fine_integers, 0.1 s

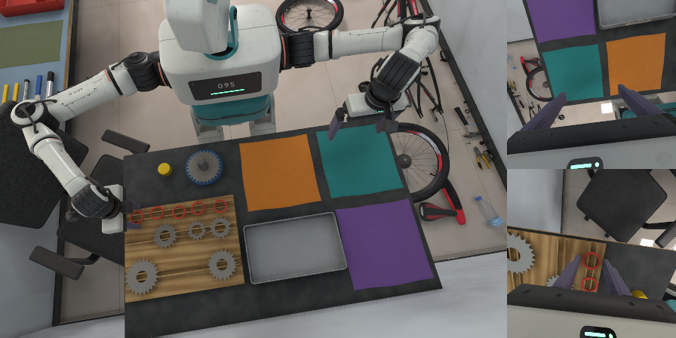R 434 -360 30, -1 0 -100, -100 -1 1, 55. L 329 339 218, 0 0 -100, 0 -100 0, 128. Base. Camera 635 23 939, -32 2 -95, 15 99 -3
43440,-35960,2973,22231,-22107,-85,5514,32928,33928,21760,31409,12,-2,12800,0,0,0

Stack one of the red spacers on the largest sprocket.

43409,-35964,2585,22241,-22105,-77,5514,32925,33930,21760,31408,13,-2,12800,-5,0,0
